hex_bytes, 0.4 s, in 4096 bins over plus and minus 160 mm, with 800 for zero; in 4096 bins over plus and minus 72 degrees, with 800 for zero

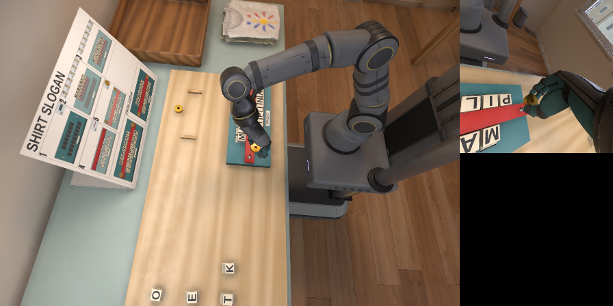R 118 634 275, 0 100 0, 65 0 -76, 21, tips 13 21 104, 20 55 106, 5 55 105. Base. Camera 739, 6 93 37, 100 -7 0

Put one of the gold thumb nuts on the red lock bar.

7887E28457FC7FD46DEBA800800800800800800800800800800800800
